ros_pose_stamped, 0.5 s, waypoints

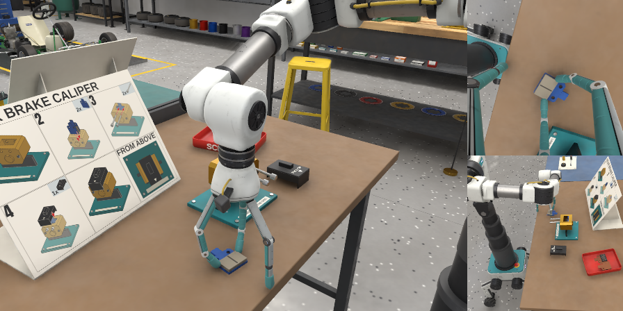R 393 97 15, 0 0 -100, 98 -21 0, 86, tips 0 -87 200, 29 13 200, -27 13 200. Base. Camera 74 613 527, 48 -76 -44, -84 -54 2
pose: {position: {x: 0.3926, y: 0.0972, z: 0.0145}, orientation: {x: -0.778, y: -0.628, z: -0.002, w: 0.001}}
gripper: {position: 0.0861}
thumb: {thumb_x: 0.0000, thumb_y: -0.0871, thumb_z: 0.1996}
index: {index_x: 0.0286, index_y: 0.0131, index_z: 0.2001}
middle: {middle_x: -0.0267, middle_y: 0.0132, middle_z: 0.1999}
base: {forward: 0.0000, left: 0.0000, turn_left: 0.000}

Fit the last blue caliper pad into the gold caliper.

pose: {position: {x: 0.3995, y: 0.0836, z: 0.0996}, orientation: {x: -0.829, y: -0.559, z: 0.002, w: -0.004}}
gripper: {position: 0.0712}
thumb: {thumb_x: 0.0000, thumb_y: -0.0870, thumb_z: 0.1996}
index: {index_x: 0.0069, index_y: 0.0095, index_z: 0.1952}
middle: {middle_x: -0.0072, middle_y: 0.0113, middle_z: 0.1952}
base: {forward: 0.0000, left: -0.0002, turn_left: 0.000}
